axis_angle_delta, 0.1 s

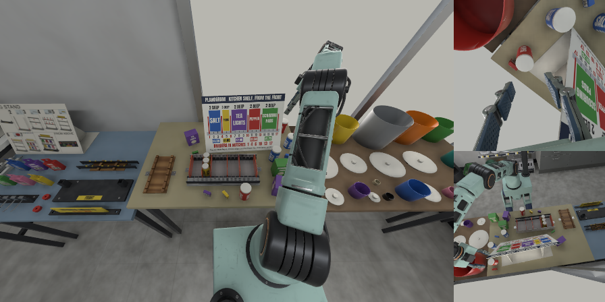R 668 -256 985, 14 19 -97, -84 55 -1, 60. Base. Camera -4 130 1477, 62 -4 -78, -7 -100 0

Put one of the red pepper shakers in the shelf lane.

position: 0.0 0.0 -4.2; rotation: 0.75 0.66 0.00 0.7
base: 0.0 0.0 0.0
